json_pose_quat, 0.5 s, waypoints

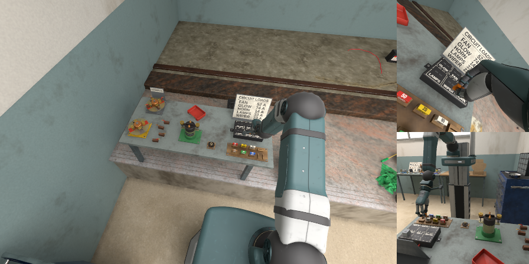R 673 60 110, 7 0 -100, 99 9 7, 3, tips 15 38 124, 21 55 125, 4 58 124. Base. Camera 9 194 974, 54 17 -82, 29 -96 0
{"arm": {"position": [0.673, 0.060, 0.110], "rotation": [0.028, 0.676, 0.736, 0.023], "gripper": 0.003, "thumb": [0.015, 0.038, 0.124], "index": [0.021, 0.055, 0.125], "middle": [0.004, 0.058, 0.124]}, "base": [0.000, 0.000, 0.000]}

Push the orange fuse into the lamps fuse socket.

{"arm": {"position": [0.711, 0.124, 0.087], "rotation": [0.011, 0.666, 0.745, 0.042], "gripper": 0.000, "thumb": [0.017, 0.051, 0.119], "index": [0.020, 0.045, 0.121], "middle": [0.004, 0.055, 0.123]}}
